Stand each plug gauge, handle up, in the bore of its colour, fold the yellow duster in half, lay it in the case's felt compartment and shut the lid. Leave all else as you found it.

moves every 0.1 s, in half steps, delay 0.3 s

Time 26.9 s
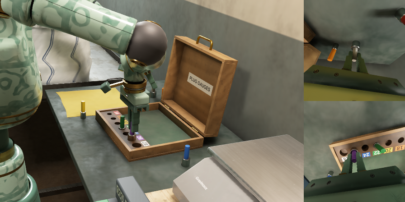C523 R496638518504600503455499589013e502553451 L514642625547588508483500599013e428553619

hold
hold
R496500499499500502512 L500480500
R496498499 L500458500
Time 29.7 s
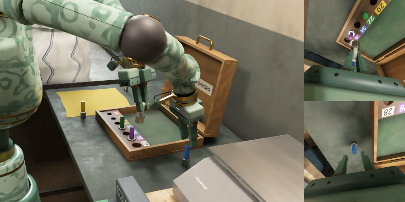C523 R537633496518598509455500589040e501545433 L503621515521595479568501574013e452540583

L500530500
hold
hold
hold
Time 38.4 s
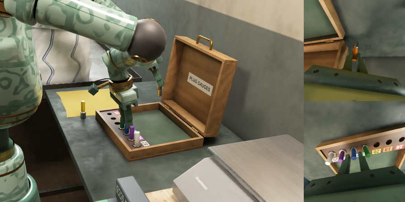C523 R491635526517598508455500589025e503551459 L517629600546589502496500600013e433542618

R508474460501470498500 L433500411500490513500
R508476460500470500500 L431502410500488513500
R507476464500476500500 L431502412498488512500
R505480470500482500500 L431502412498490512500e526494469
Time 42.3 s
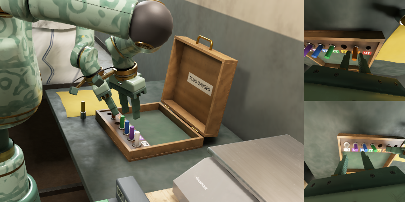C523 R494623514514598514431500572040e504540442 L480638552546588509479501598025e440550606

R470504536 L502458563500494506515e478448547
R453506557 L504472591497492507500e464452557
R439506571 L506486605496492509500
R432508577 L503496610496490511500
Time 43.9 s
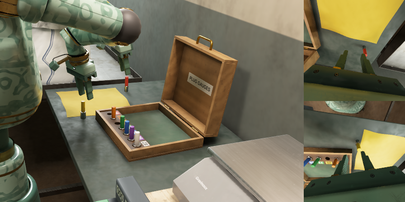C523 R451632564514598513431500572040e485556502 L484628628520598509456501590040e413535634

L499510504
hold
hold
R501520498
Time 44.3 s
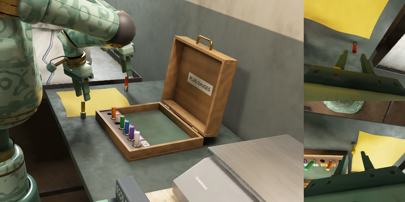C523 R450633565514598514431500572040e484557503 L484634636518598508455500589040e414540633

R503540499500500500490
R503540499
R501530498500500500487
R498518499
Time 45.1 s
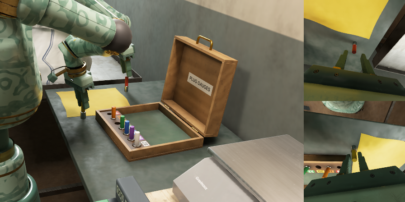C523 R450642565514598514431500572013e482562502 L484634636518598509455500589040e414539633

R500498500500500500500
R501486498
R506468496500502500500
R518450487499502502500
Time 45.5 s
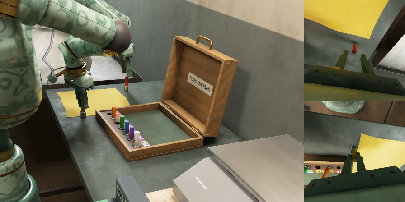C523 R450642565514598514430500572013e482562502 L484634636518598509455500589040e414539633

R534440479496502505500
R556450465493502508500e544468457
R570466456489504511500e545478444
R578482450489504513500
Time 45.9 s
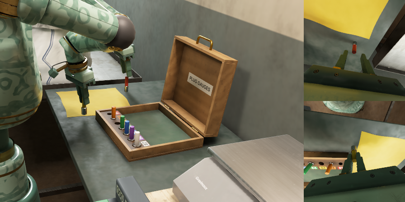C523 R453634563513598513431500572013e487555499 L484634636518598509455500589040e414539633

R579496449489504513500
R578506450489504511500
R571512454490504509500
R551520466
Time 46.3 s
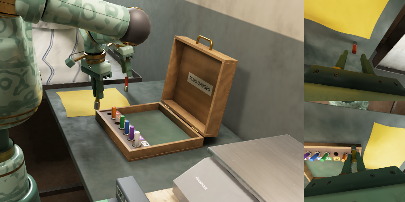C523 R469628554505600506433499574013e496551486 L484634636518598509455500589040e414539633

R530524482497500501500
R512516492
R503504497
hold
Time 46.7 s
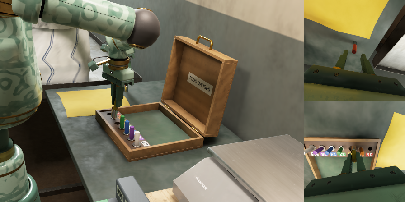C523 R482632545499600500435499576013e499551479 L484634636518598509455500589040e414539633

hold
hold
hold
R497496501
hold
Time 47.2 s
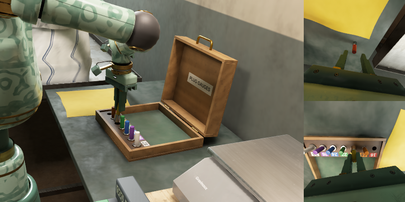C523 R483633545499600500434500575013e499551479 L484634636518598509455500589040e414539633

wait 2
R504506501 L503520499
R507514503 L503538499500500500490
R506512502 L503538499
R504508501503500497500 L502528501500500500492
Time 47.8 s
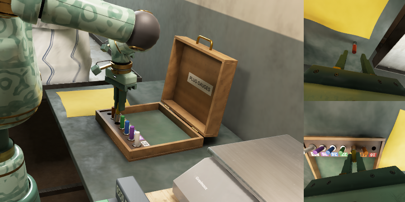C523 R483633545499600500434500575013e499552479 L484634636518598509455500589040e415541632

R499504497511500489500 L500516500
R496504494515500482500 L498506499501500498478
R494506493516500480500e503512475
R492510493515500484500 L500500500500498500500
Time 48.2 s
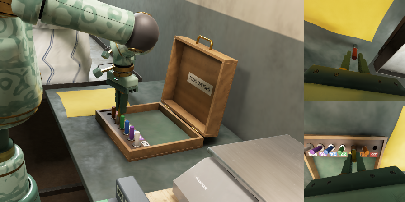C523 R484635545500600500434500575013e498553479 L485641636518598509455500589022e417545630

R493516495
R495520496501500498500 L500500500500502500500
R497514497
hold
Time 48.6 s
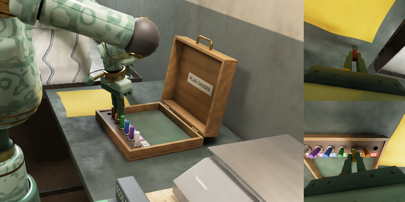C523 R483637544514598513434499575013e499556474 L485642636518598509454500589013e417545630

hold
hold
R497500497497500501512 L501484498
L498466493
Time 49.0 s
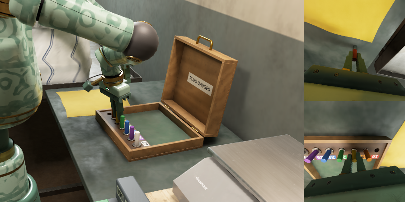C523 R483640544514598513434499575013e498557474 L485642636518598508455500589013e417546630

R498490499 L497448475e493456512
R500478500 L494440453
R500462500 L490448430498500506500
R498450493500500500515 L489466410497500507500
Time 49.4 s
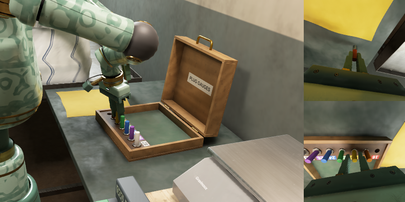C523 R483639544514598513434500575025e499556474 L485636634519598509455500590013e415540632

R498454459499510504500 L488482401496500509500
R498466420495522507500 L487492399495500509500
R497472401495528509500 L486498394495500509500
R495472400495530509500 L486500396494500511500
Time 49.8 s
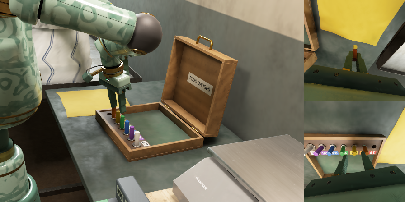C523 R483630540513598512437499577040e501550471 L483628616514599507455500589013e418533631

R494476419493522506500 L485500398494500511500e548492463
R495484440495512502500 L487500399495500509500e547492460
R497492467497506501500 L489500400495500509500
L487502399495500509500
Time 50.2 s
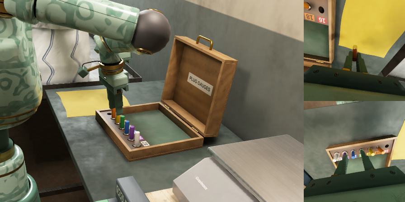C523 R482624520510599506453499588040e504546454 L480628593507600503455500589013e426532625

L487506403497500507500
L488512412498500506500
L490518434
L496522460
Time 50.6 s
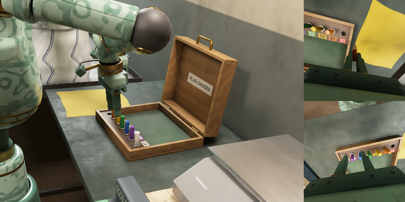C523 R482623516509599505455500589040e504545451 L477629572501600501455500589013e436532615

L498516482
hold
hold
hold
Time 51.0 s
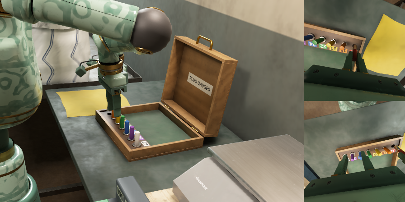C523 R482623516509599504455500589040e504545451 L476633561499600500455500589013e441536609

hold
hold
hold
L499498502
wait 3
L502506501
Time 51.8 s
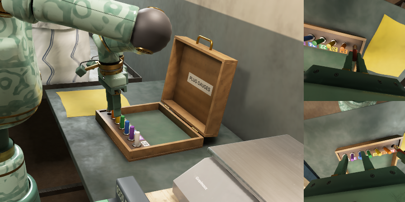C523 R482623516509599504455500589040e504545451 L476633562499600500455500589013e441536609

L504514501
L504514501
L504508501501500496500
L498504499505500487500
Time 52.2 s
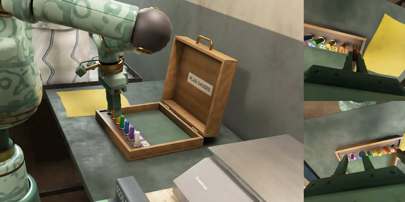C523 R482623516509599504455500589040e504545451 L476634562499600500455500589013e441537609

L494504498510500478500e499500502
L491506496510502478500e493516506
L489510496509500482500e494520504
L491516496506500489500
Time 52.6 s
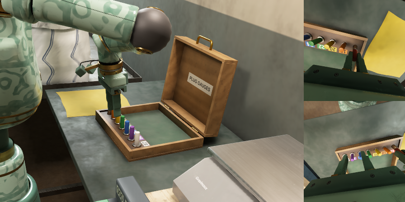C523 R481623516509599504455500589040e504545451 L476636562508600504455500589013e441538609

L494520498
L496514499499500502500
hold
hold
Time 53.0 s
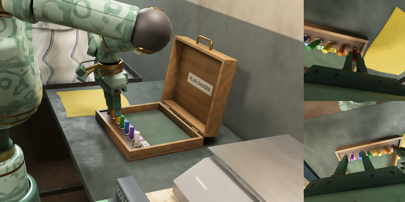C523 R482623516509599504455500589040e504545451 L475639561518598509455500590013e440542609

hold
L496500499499500502512
L496498499499498502500
L498490499
L500480500
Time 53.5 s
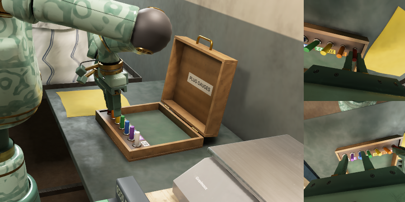C523 R482623516509599504455500589040e504545451 L475640561518598508455500589015e440542609

L500462500
R499500504500502500500 L499448504499502502500
R493502525501510503500 L488454526501512503500
R487504546502518505500e494528538 L477466549501522503500
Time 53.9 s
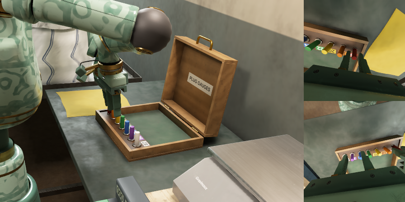C523 R482623516509599504455500589040e504545451 L475637561517598508454501589025e440539610

R483506558502526505500e493530547 L473480560500530504500
R483506558502534505500e490530550 L475490561502536505516
R484506554504538506500e489526545 L474496557502538505500e447504550
R485506550504538508500e487524540 L476498553502536505500e443512549
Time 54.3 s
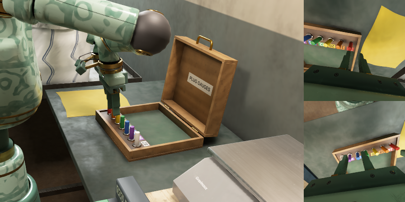C523 R480624521508600505462499592040e504548455 L472628566517598507462500593025e436533616

R485504550504536508500e486526537 L476500553502536505500
R484504548504536506500 L478500552502538505500
R486504544504536506500 L480500548502538505500e449510532
R488504544504536508500 L478498547502536505500e445510533
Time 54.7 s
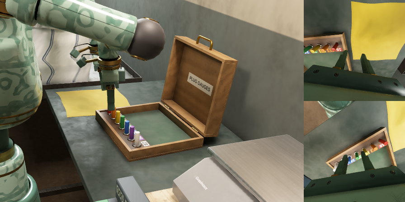C523 R477625533504600504488496599040e501553466 L467627579515599504489498599041e424533627

R488504544504536508500 L477500549502536505500
R486504544504536506500 L480500548502538505500
R486504544504538506500 L481500546502538505500
R488504544504538506500 L478498547500536504500
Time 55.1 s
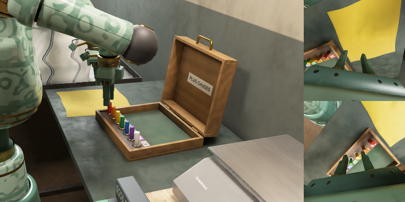C523 R474626544500600506517494598040e498559473 L462627590512599501518496598041e413534634

R488506544504536506500 L478498547501536503500
R488506544504536508500e484508532 L478500547503538503500e456510515
R488506544504536508500 L479502550502538505500e459512512
R488508544504536506500 L477504549502536505500
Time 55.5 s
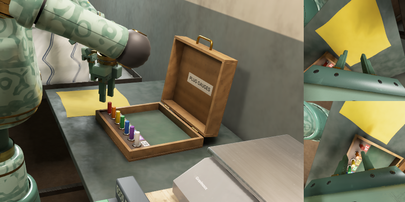C523 R471628555497600509548494588040e492564482 L457627602509600499548497588041e402532639

R488512544504536506500e478506535 L477508549502538505500
R487516546504536506500e476504536 L477516551502538505500
R487522546504536506500e472510534 L478526552502536505500
R488528544504536508500e470512534 L478536547503536503500
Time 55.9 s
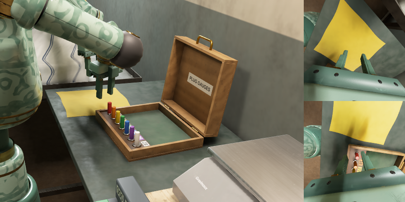C523 R468629564494599512568495573040e489566487 L453627612506600499568497573041e395534641

R492540540504536508500e465520530 L483548539503536503500
R492550533502534505500 L486560531503532503500
R494552521503522503500 L491560518501520503500
R496548509 L495550507
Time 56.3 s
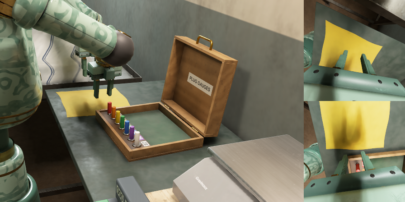C523 R466635575492598516587499549040e481569497 L447634624501600499588499548041e391537641

R499530502 L500528500
L501508498
hold
hold
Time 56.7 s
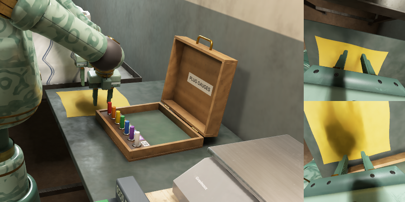C523 R464646580492598518593501536040e474574500 L446647628499600500593501537041e394543640

R499502497 L498500499
R496508499 L498510499
R496516500 L496518499500502500500
R496516500 L497518497
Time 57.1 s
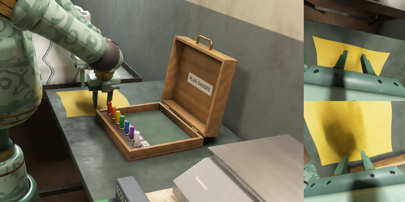C523 R464647580492598518593500537040e474574499 L446647628500600500593500537041e394543640

R496512499 L499514497
R498508499 L499508497
R500504500 L500504500
R500502500 L500504500
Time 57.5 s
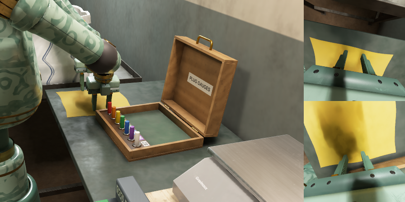C523 R464650580492598518593500537040e473575500 L445651627500600500593500536041e395545639

R497504501 L500504500
R497504501 L500504500
R500504500 L500504500
R502504501
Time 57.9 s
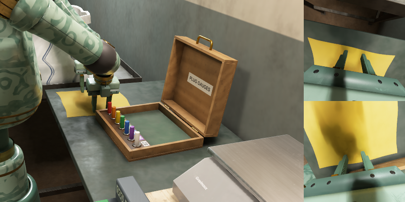C523 R463651580492598518593500537040e472575500 L446652627500600500593500536041e396546639

R500504500498502499490 L500504500500500500490
R500504500499500497500
R500504500501498498490 L497504501498498499490
R502504501500500500490 L498504499498498499490
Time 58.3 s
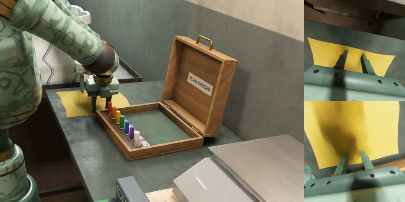C523 R463652580493598518593500536031e471575501 L446652627500600500593500536031e396546639

R502504501500502500490 L498504499500500500490
R502504501500500500490 L497504501500500500490
R501506498500500500494 L499504502500500500494
R502504501500500500494 L499504502500500500494
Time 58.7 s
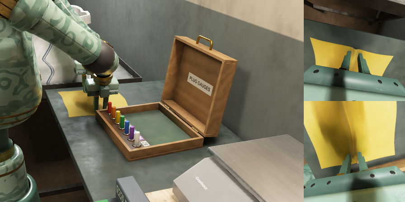C523 R463652580493598518593500536012e471575501 L446652627500600500593500537012e395546639

hold
R501504498
hold
hold
hold
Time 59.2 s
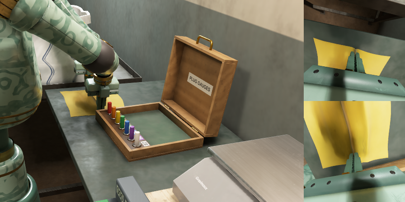C523 R463651580493598518593500537003e471575501 L446652627500600500593500537003e395546639

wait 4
R501486498500502500500 L498486499
R501464498 L498464499499502502500
R503436499500502500500 L501434498499502502495
R501414498 L499412497
R499402497 L499402497
